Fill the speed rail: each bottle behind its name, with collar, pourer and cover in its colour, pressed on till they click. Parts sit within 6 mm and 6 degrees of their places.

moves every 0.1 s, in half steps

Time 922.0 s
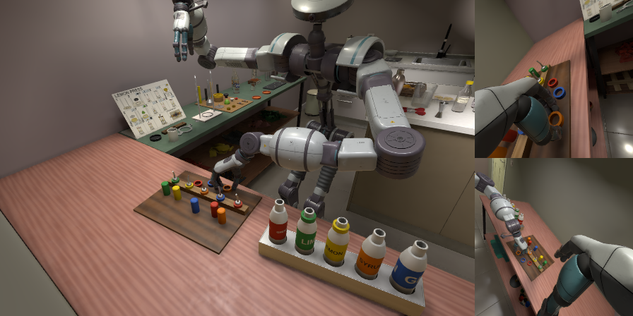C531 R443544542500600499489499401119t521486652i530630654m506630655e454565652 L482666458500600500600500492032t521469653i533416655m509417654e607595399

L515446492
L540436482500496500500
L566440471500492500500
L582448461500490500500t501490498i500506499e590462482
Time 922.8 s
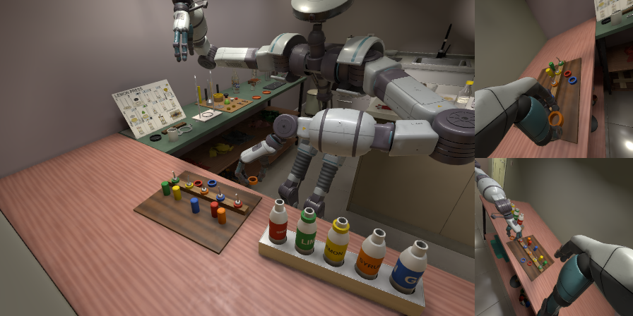C531 R443544542500600499489499401119t521486652i530630654m506630655e454565652 L511645443500600500600500505031t521468653i534416655m509417654e638581395

L577462431501486498500e606464508
L576464429501488498500e603464514
L575466426499488497500e601464517
L572464424498486499500e597466522
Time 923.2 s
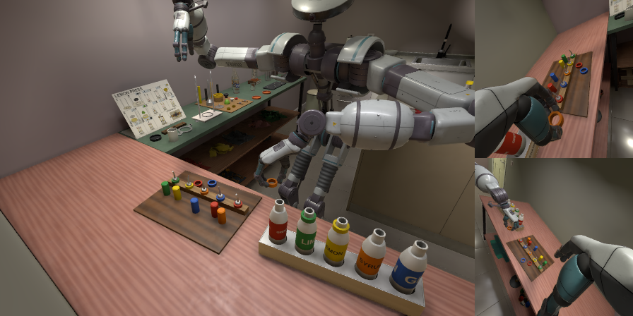C531 R443544542500600499489499401119t521486652i530630654m506630655e454565652 L526638429500600500599500513031t521468653i534416655m508417653e660573398

L570464423500486500500e594468527
L570466423501486498500
L568462422501486498500
L570464423501486498500
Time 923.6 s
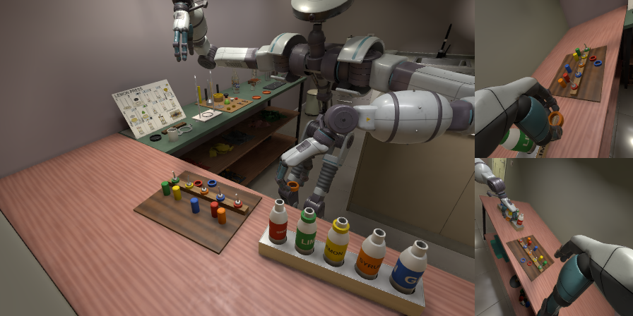C531 R443544542500600499489499401119t521486652i530630654m506630655e454565652 L543630411500600500597499525031t521468653i534416655m508417653e680567404

L569464421500486500500
L567466420498486499500
L566466419498488499500
L563464420501488498500
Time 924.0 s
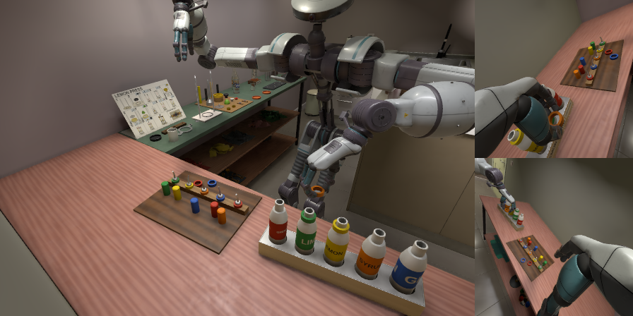C531 R443544542500600499489499401119t521486652i530630654m506630655e454565652 L558622395500600500594500534031t521468653i534416655m508417653e695563413

L562464417501486498500
L558464415500486500500
L556466412500486500500
L552466410498486499500
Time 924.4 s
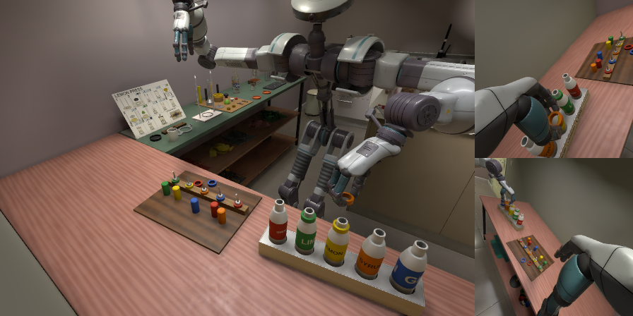C531 R443544542500600499489499401119t521486652i530630654m506630655e454565652 L569615379500600501591500542031t521468653i534416655m508417653e703560419

L545468406498486499500
L540470404500486500500
L532486411500488500500
L523506427498492499500
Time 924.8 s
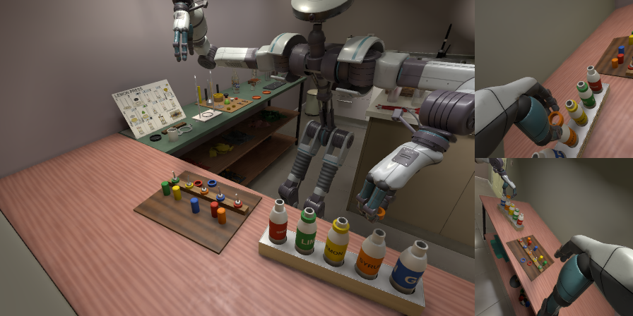C531 R443544542500600499489499401119t521486652i530630654m506630655e454565652 L579610358500600501586499551031t521468653i534416655m508417653e704560420

L515524452
L507532477498498499500
L501528494
hold
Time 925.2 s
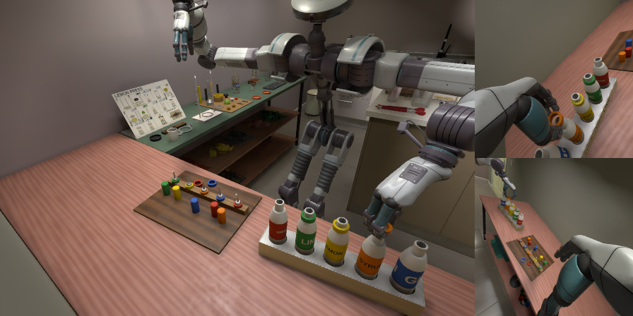C531 R443544542500600499489499401119t521486652i530630654m506630655e454565651 L581615353501600500585499552031t521468653i534416655m508417653e703560419

hold
Lt500489498m501504500
hold
L500502500502500501500
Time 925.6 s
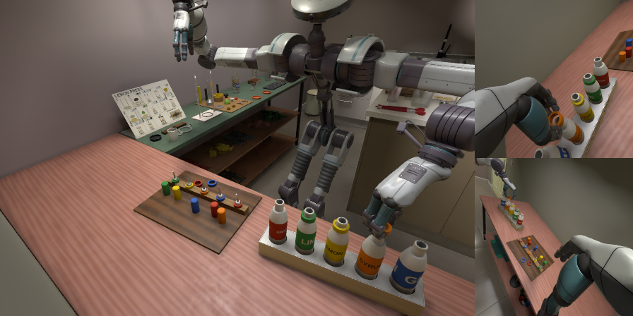C531 R443544542500600499489499401119t521486652i530630654m506630655e454565651 L580615353501600500585499552031t521468653i534416655m509416655e703560419

L501506498504500502500
L499512497504500502500
L498518499
L500524500
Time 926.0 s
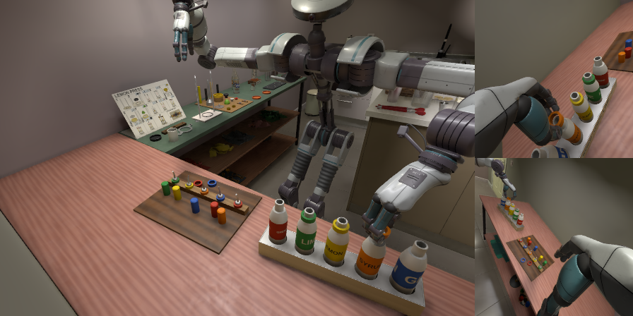C531 R443544542500600499489499401119t521486652i530630654m506630655e454565652 L580618353500600502585499552031t521468653i534416655m510416655e703560419

L500530500
L500534500
L499534502
L500526500
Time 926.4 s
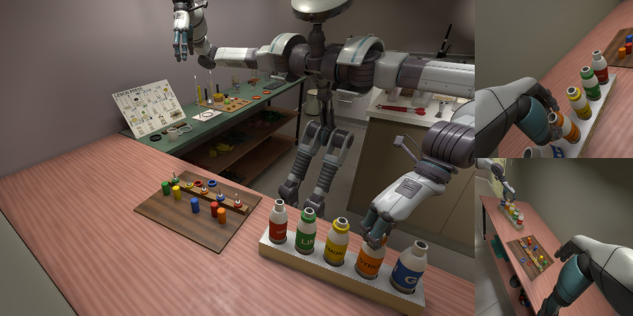C531 R443544542500600499489499401119t521486652i530630654m506630655e454565652 L580625353500600502585499552031t521468653i534416655m510417654e703561419

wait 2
L500508500
hold
Lt501494499i499503499m500502499
Lt501500500i500500501m500500501
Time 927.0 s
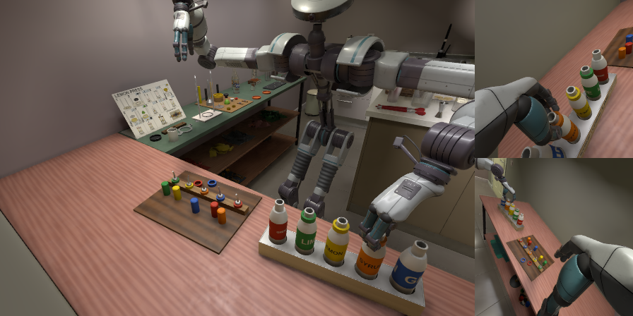C531 R443544542500600499489499401119t521486652i530630654m506630655e454565652 L580625353499600502585500552031t521468653i534416654m509417654e703561419

Lt500501500i500499500m500499500
Lm500499500
Lt500501500i500499500
Lt500501500i500499500m500499500
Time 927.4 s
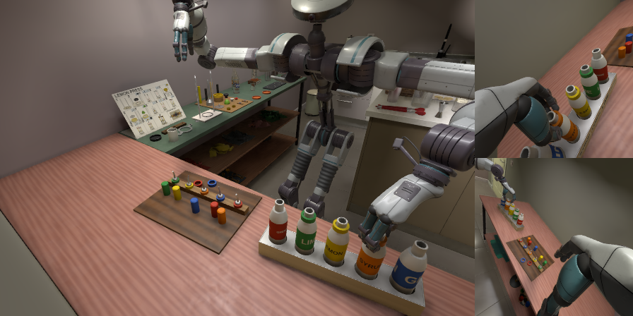C531 R443544542500600499489499401119t521486652i530630654m506630655e454565651 L580626353500600502585499552035t521470653i534414655m510415654e702561419

Lt500505500i500495500m500494500
Lt500508500i500493500m500491500
Lt501506500m500493500
hold
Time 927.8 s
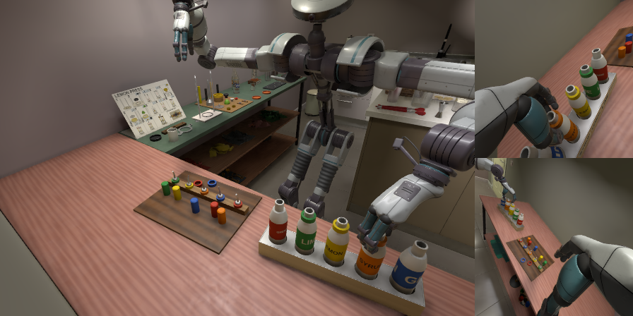C531 R443544542500600499489499401119t521486652i530630654m506630655e454565651 L580626353500600502585499552049t521477653i534408655m510407655e702561419

hold
Li499500500
L500486500
L500462500
L495438509
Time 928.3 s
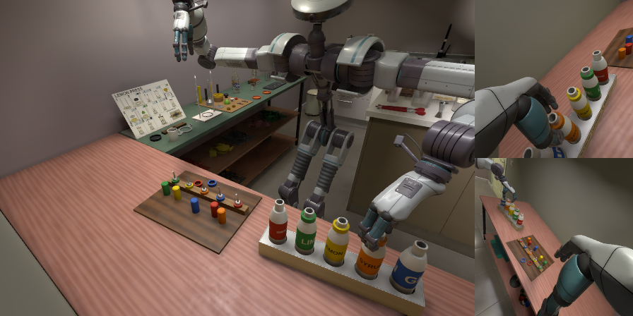C531 R443544542500600499489499401119t521486652i530630654m506630655e454565651 L580624353500600502585499552049t521477653i533407655m510407655e703561419

L490426524
L477436545500506500500
L464462571500514500500m499501500
L453492588500522500500
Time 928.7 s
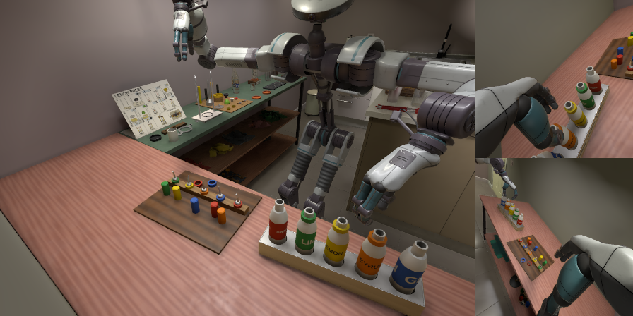C531 R443544542500600499489499401119t521486652i530630654m506630655e454565651 L575610362499600502588500548049t521477653i533407655m509407655e703560419

L446514594500524500500
L440526593500524500500
L435530588500524500500
L432530587502524501500
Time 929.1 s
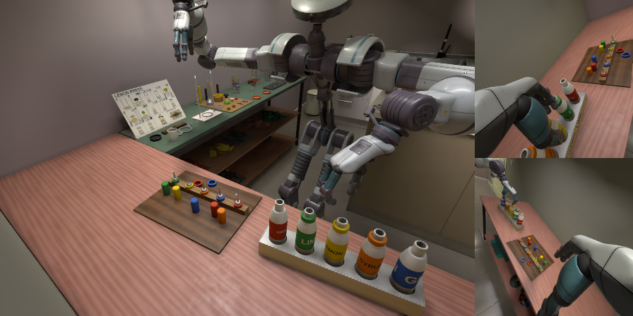C531 R443544542500600499489499401119t521486652i530630654m506630655e454565651 L564613379500600501594500534049t521477653i533407655m509408654e698562415

L428530585502524501500
L425528581500524500500e442518464
L424528580500526500500
L423528578500526500500
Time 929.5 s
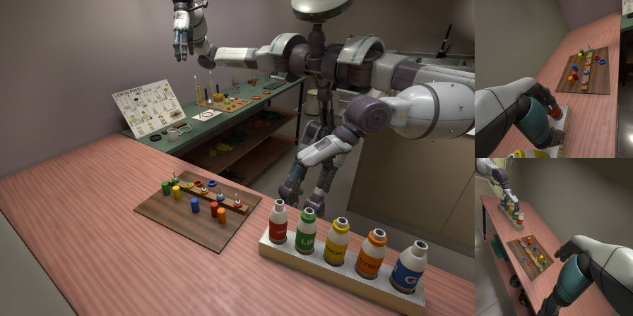C531 R443544542500600500489500401119t521486652i530630654m506630655e454565651 L547620398500600501599500515049t521477653i533407655m509408654e686566407

L422530579500524500500
L421530577499524502500
L419528576501524503500
L420528574502524501500e406528473
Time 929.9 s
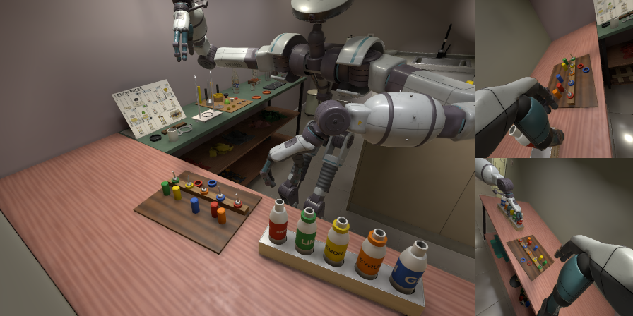C531 R443544542500600500489500401119t521486652i530630654m506630655e454565651 L529626414500600500600500497049t521477653i533407655m509408654e668573400

L420528574500524500500e403526476
L417528575499524502500e400528481
L417530575500524500500e395532485
L418528573500524500500e393530491
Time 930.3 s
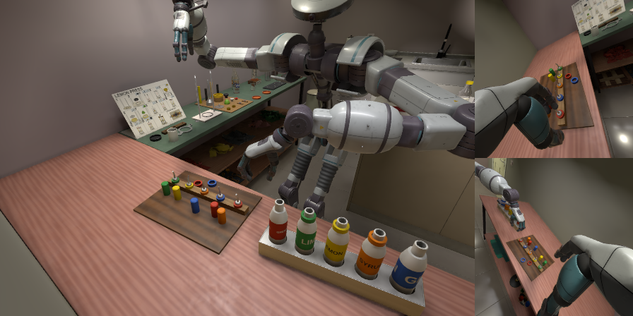C531 R443544542500600500489500401119t521486652i530630654m506630655e454565651 L514632428500600501598500481049t521477653i533407655m509408654e646579395

L419530571499524502500e392530497
L416528569499524502500e392528501
L414528569499522502500e389528507
L414530569500522500500e388528513
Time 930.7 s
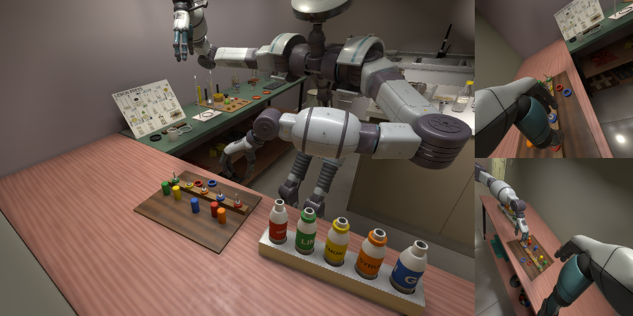C531 R443544542500600500489500401119t521486652i530630654m506630655e454565651 L496638443501600500593499464049t521477653i533407655m509408654e623585395

L412530568500524500500e389526520
L409526564499524502500e389522525
L407528561499524502500e390522532
L405530555499524502500e392524537
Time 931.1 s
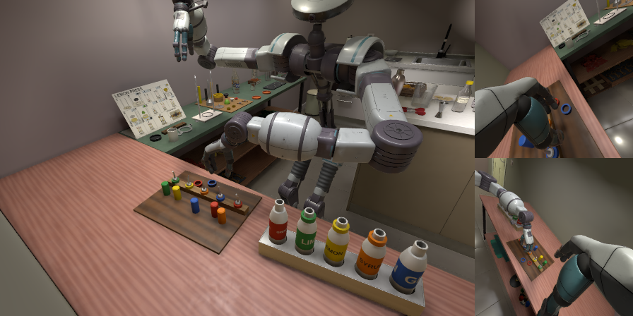C531 R443544542500600500489500401119t521486652i530630654m506630655e454565651 L474645458501600500584499446049t521477653i533407655m509408654e598590400

L402528547499524502500e393520544
L407540543500520500500e400524548
L414548537499516502500e412528550
L436552528499512502500e437528540
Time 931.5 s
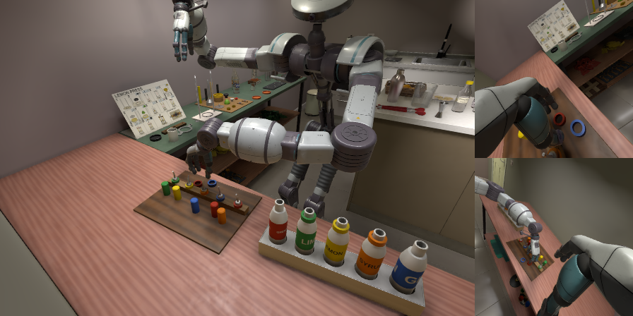C531 R443544542500600500489500401119t521486652i530630654m506630655e454565651 L454653467501600499575499434049t521477653i533407655m509408654e576595410

L466544514
L488528501
L499512497
hold
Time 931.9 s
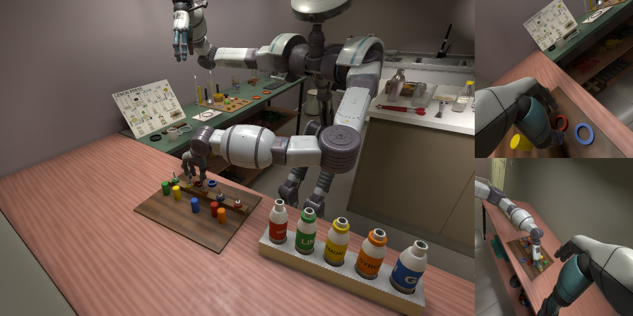C531 R443544542500600499489499401119t521486652i530630654m506630655e454565651 L449660469501600499573499432049t521477653i533407655m509408654e571598413

hold
hold
L500514500
L500528500
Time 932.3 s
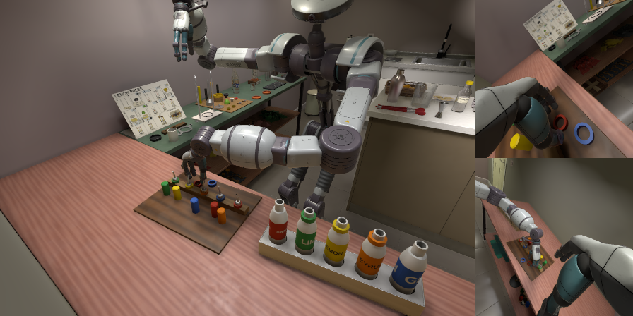C531 R443544542500600499489499401119t521486652i530630654m506630655e454565651 L449661469500600499573499432049t521477653i533407655m509408654e572599413

L502536501
L500530500
L500518500
hold
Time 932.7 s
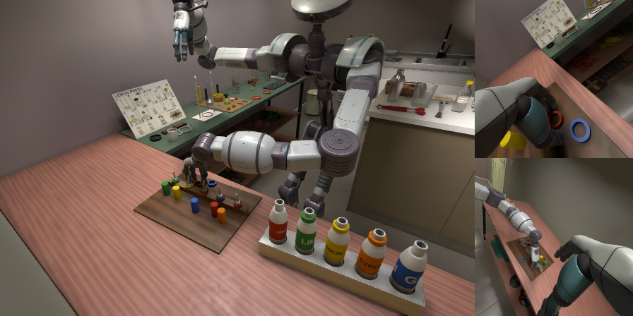C531 R443544542500600499489499401119t521486652i530630654m506630655e454565651 L449667469501600499573499432049t521477653i533408655m509408654e572602414

hold
Lt500498500i500502500m500502500
Lt500495500i500506500m500505500
Lt500491500i500509500m500508500
Lt500489500i500511500m500510500
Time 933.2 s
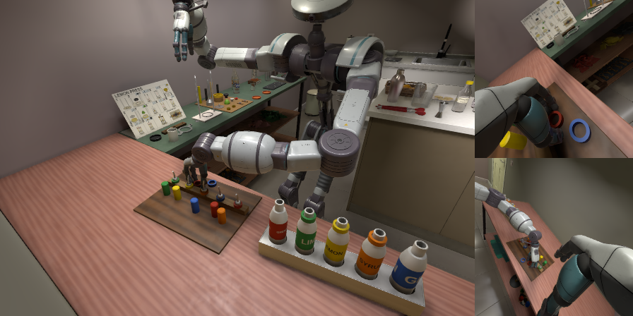C531 R443544542500600499489499401119t521486652i530630654m506630655e454565651 L449667469500600499573499432040t522473653i533413655m509412655e572602414

Lt500490500i500506500m500505500
Lt500501500i500502500m501500500
Lt501497499i500503499m500501499
Lt501492498i499505498m500504498
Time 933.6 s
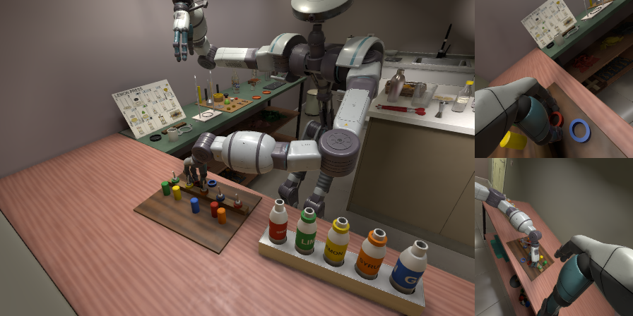C531 R443544542500600499489499401119t521486652i530630654m506630655e454565651 L449667469500600499573499432034t521470654i534416655m509415655e572602414

L500498500t501488497i499506498m500506498
L500478500t501490498i499505499m500504499
L505456498t501491498m500504499e505474489
L526438493500496500500e524464474
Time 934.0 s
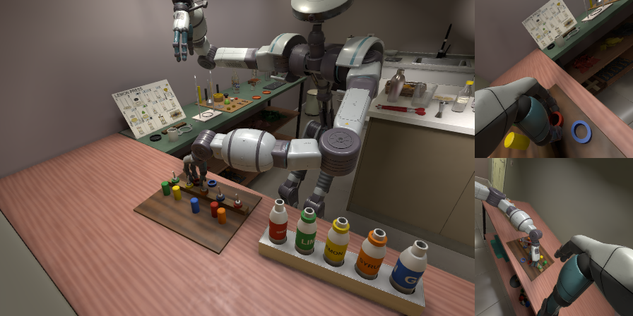C531 R443544542500600499489499401119t521486652i530630654m506630655e454565651 L450663469500600499573499432032t521469653i534417655m509416654e572600413

L549434487500490500500i500506499e548464462
L573444476500482500500m500505499e573470454
L583452464502478501500t501490498i499507498e590472451
L583456450503476499500t502488497m500506498
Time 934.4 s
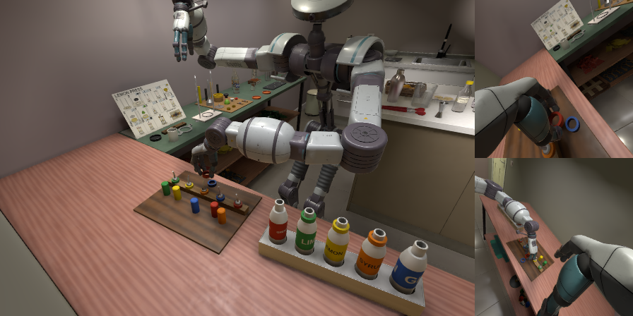C531 R443544542500600499489499401119t521486652i530630654m506630655e454565652 L461652465500600499580499439031t521469653i534417655m509417654e587593404

L576458438501474498500
L567458429501474498500
L565460425501476498500t502488498e589470471
L561458423501476498500e586466476
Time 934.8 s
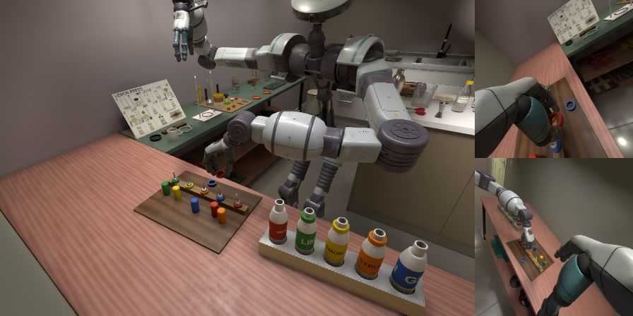C531 R443544542500600499489499401119t521486652i530630654m506630655e454565652 L477643452500600500590500455031t522469653i534417655m509417654e607587397

L557456421500474500500e583468481
L555456418500474500500e581470485
L557460419501476498500e580472489
L553458417501476498500e575472493
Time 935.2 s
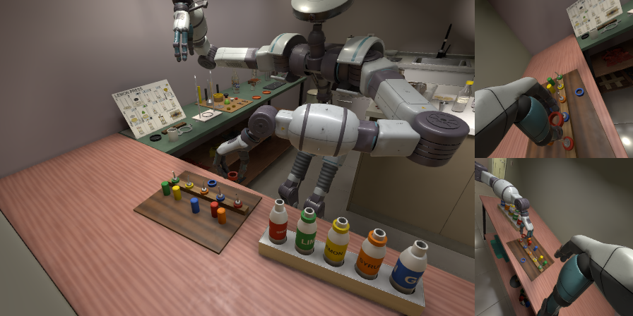C531 R443544542500600499489499401119t521486652i530630654m506630655e454565652 L491632433500600500597500475031t522469653i534417655m509417654e625581394

L552456419501474498500e572472496
L553458417498474499500e571472498
L553458417498474499500e569472501
L553458417500474500500e565474504
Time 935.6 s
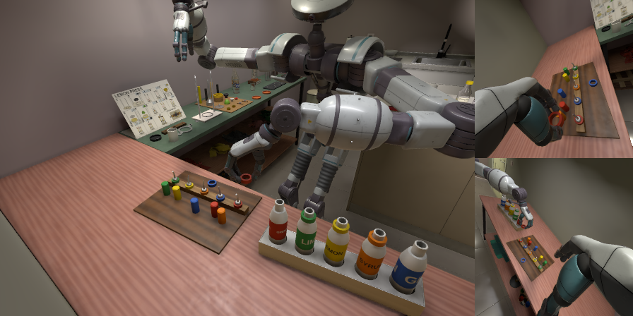C531 R443544542500600499489499401119t521486652i530630654m506630655e454565652 L503623416500600500600500494031t522469653i534417655m509417654e641575394

L553458417500474500500e564476506
L553460417499476497500e560478506
L551456416498476499500e556476508
L551462416500474500500
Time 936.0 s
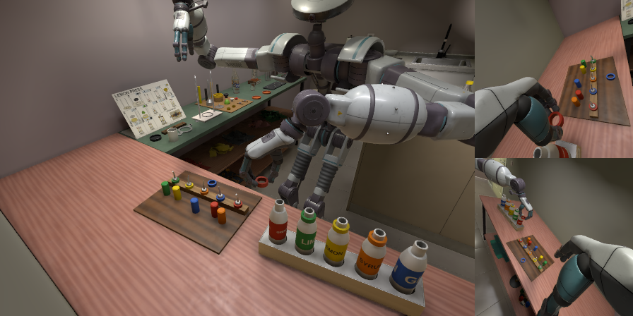C531 R443544542500600499489499401119t521486652i530630654m506630655e454565652 L515614398500600500599500512031t522469653i534417655m509417654e654570396

L549468420500476500500
L542490434501482498500
L530512450498488499500
L514528471498494499500
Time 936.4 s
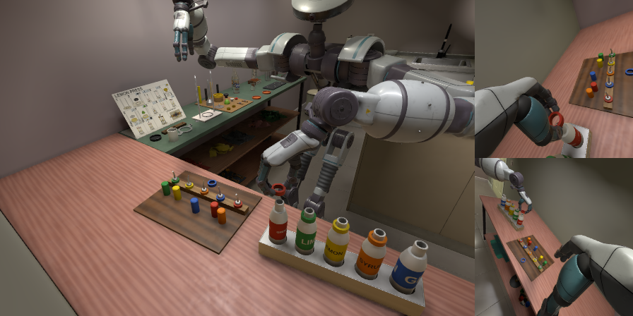C531 R443544542500600499489499401119t521486652i530630654m506630655e454565652 L524611385500600501597499525031t522469653i534417655m509417654e662569398

L505530489
L500520500
hold
hold
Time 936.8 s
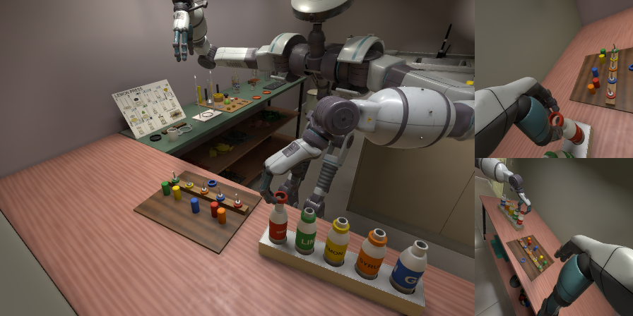C531 R443544542500600499489499401119t521486652i530630654m506630655e454565652 L525616383501600500596499527031t522469653i534417655m509417654e663570398

hold
L497504501501500498500
L496510500
L496516500501500498500
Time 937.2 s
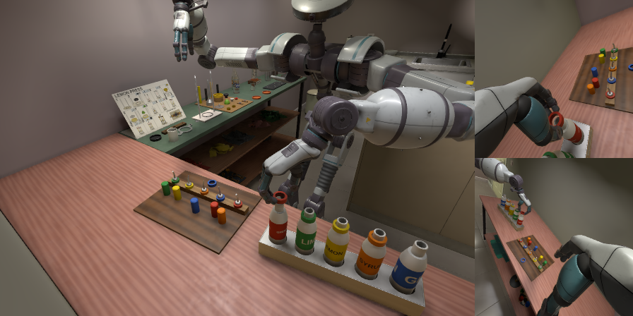C531 R443544542500600499489499401119t521486652i530630654m506630655e454565652 L524616383502600500596499527031t522469653i534417655m509417654e662570398

L498522499
L501528498
L503532499e502502501
L500532500e502502501
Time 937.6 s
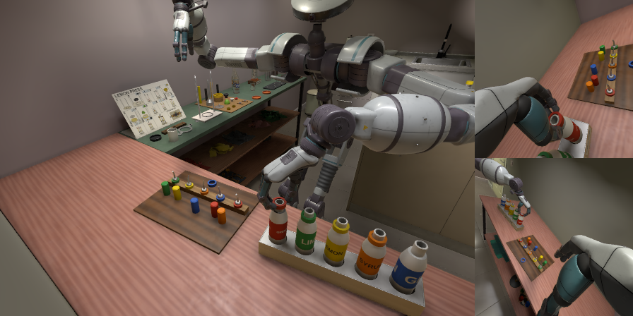C531 R443544542500600499489499401119t521486652i530630654m506630655e454565652 L524622383502600500596498527031t522469653i534417655m509417654e662571398

L500530500e500504500
L500522500
hold
hold
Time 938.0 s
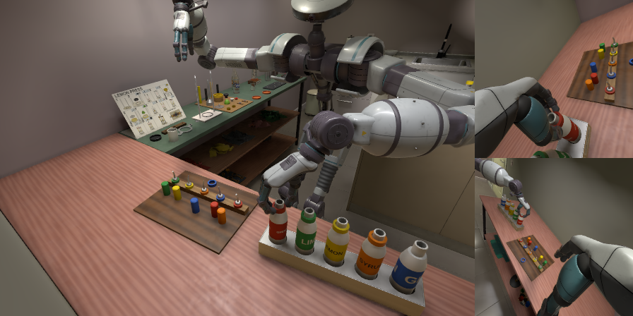C531 R443544543500600499489499401119t521486652i530630654m506630655e454565651 L524625383502600500596498527031t522469653i534418654m509418654e662572398

hold
Lt501491498i499505499m500503499
Lt500497500i500502500m500501500
Lt500501500i500499500m500499500
hold
Lt500501500i500499500m500499500
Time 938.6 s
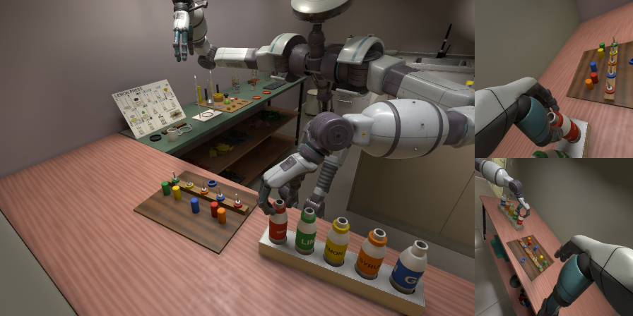C531 R443544542500600499489499401119t521486652i530630654m506630655e454565651 L524626383502600500596498527034t522471653i534416655m509416654e662572398

Li500499500m500499500
Lt500503500i500497500m500497500
Lt500507500i500491500m500492500
hold
